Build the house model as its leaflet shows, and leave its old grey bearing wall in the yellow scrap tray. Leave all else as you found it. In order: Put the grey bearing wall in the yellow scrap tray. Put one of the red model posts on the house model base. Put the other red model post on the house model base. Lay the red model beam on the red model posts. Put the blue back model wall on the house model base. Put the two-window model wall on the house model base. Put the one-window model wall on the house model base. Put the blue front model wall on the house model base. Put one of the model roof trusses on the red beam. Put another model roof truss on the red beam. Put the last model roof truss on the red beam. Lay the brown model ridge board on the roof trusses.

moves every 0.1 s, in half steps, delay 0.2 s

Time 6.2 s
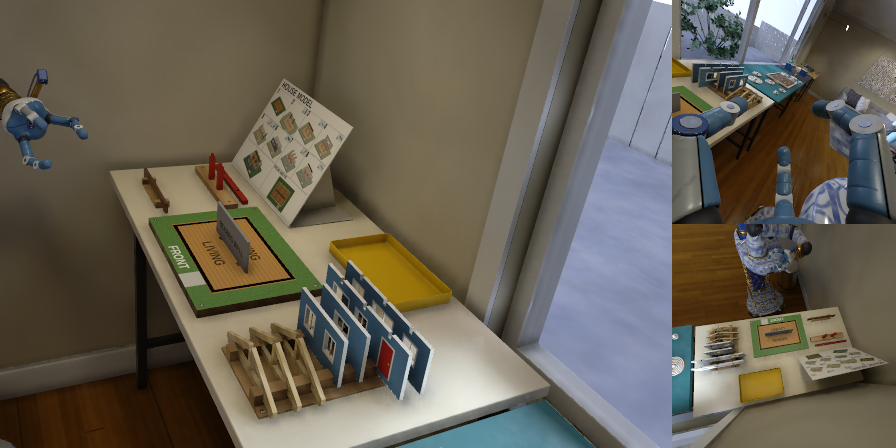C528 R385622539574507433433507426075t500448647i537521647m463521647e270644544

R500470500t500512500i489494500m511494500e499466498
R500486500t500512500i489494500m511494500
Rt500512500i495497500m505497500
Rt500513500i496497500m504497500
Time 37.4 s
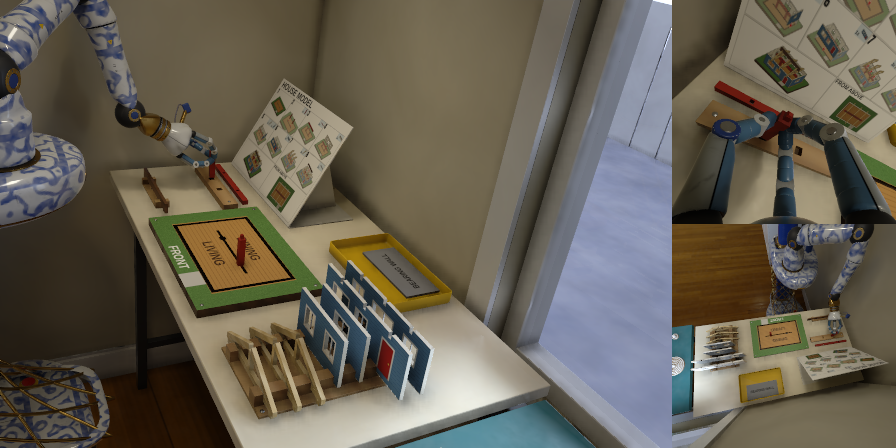C528 R439675670576551539545500411008t500482647i506506644m493506644e364567637

R533480420
R537494408i496486494m505487494e550490474
R538500404502500499500e555498474
R538500404t500520489i497486495m504486494e560500470
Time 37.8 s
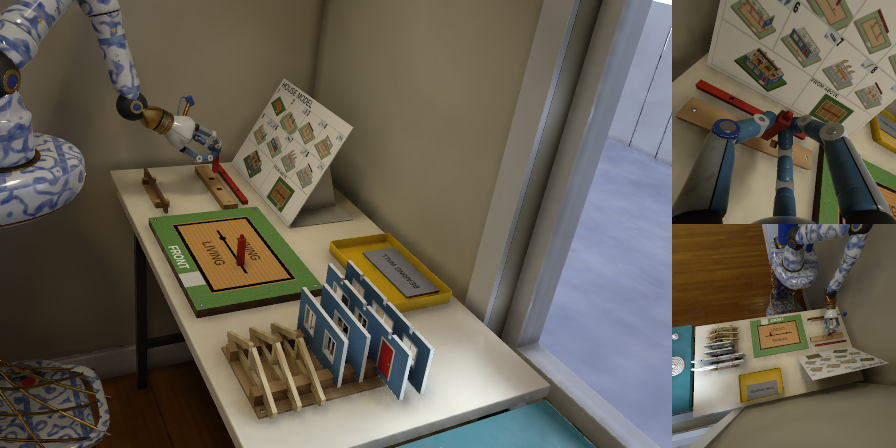C528 R444667659576551539545500411008t500482647i506506644m493506644e370559630

R538500404e563500467
R538500404501500502500e561502463
R535502401t500521489i498486495m503486495e561506462
R528502399e558510460
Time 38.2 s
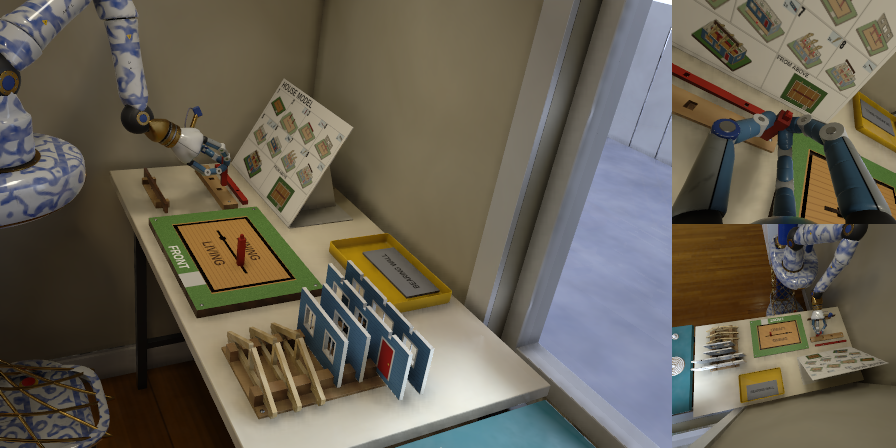C528 R453667638577551539545501411008t500481647i506506644m493506644e382558624

R520502400e558512460
R513504398e557516458
R502506397e557522457
R494508400e555528457
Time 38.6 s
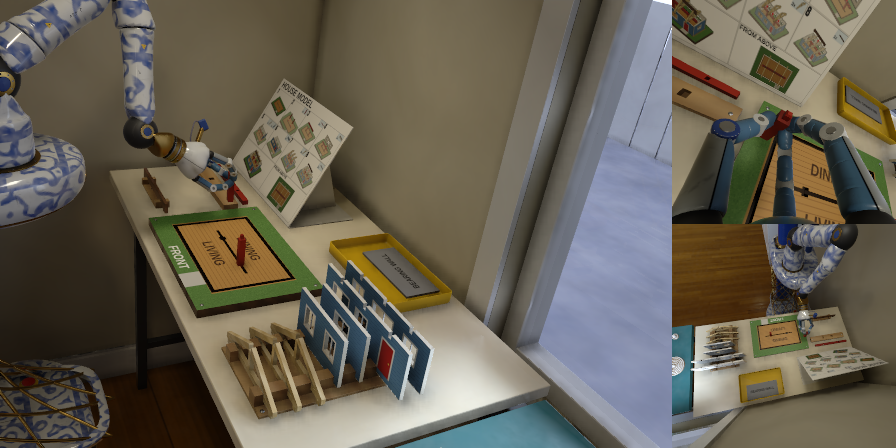C528 R459668616576551540546501411008t500481647i506505644m493505644e395560616

R488510407503500501500e554532460
R485514421
R488518443500500500500
R496520465t500522488i498487496m502486495
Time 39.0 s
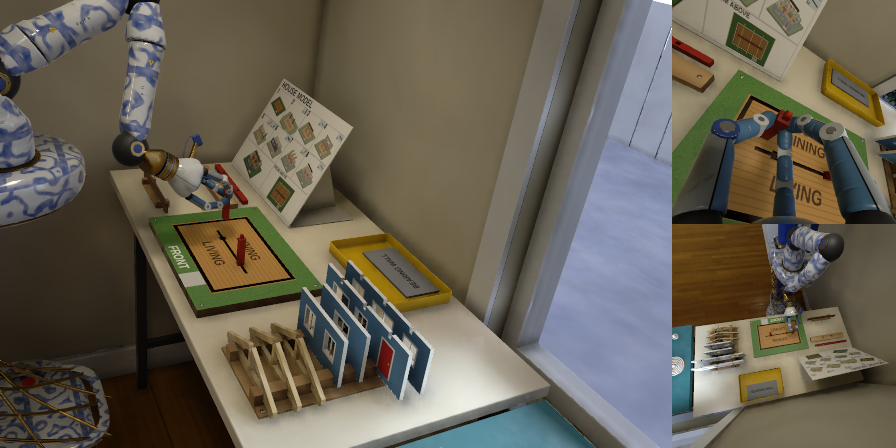C528 R459669596576551540546501411008t500481647i506505644m493505644e407566606

R498512484
R500504494
R500500500
hold
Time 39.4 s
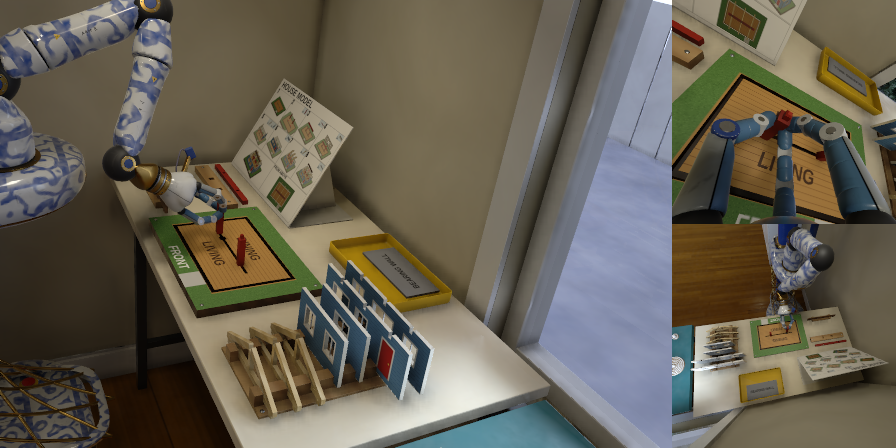C528 R457673585576551540546502411008t500481647i506506644m493505644e414572602

hold
hold
R507506502500498500500
R511512502499494498500
R511512502
